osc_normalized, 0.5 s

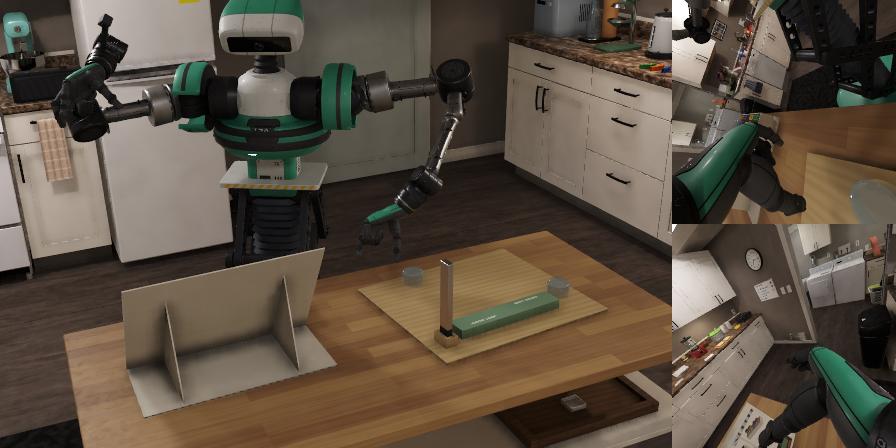R 557 -233 541, 68 51 -53, 59 -80 -2, 96, tips 15 -12 123, 21 106 124, 4 106 125, -13 107 122, -28 104 102. L 319 349 100, 38 -10 -92, 20 98 -3, 55, tips 15 1 125, 15 -94 125, 6 -43 74, -10 -40 66, -21 -39 60. Base. Camera 2175 525 983, -91 -14 -39, -13 99 -4

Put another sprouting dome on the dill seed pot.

[0.000, 0.000, 0.000, 0.000, 0.000, 0.000, -1.00, 0.000, 0.000, 0.000, 0.000, 0.000, 0.000, 0.000, 0.000, 0.000, 0.000, 0.000, 0.000, 0.000, 0.000, 0.000, -0.203, 0.459, -0.143, -0.004, 0.003, 0.114, -0.14, 0.000, 0.000, 0.000, 0.000, 0.000, 0.000, 0.000, 0.000, 0.000, 0.000, 0.000, 0.000, 0.000, 0.000, 0.000, 0.000, 0.000, 0.000]
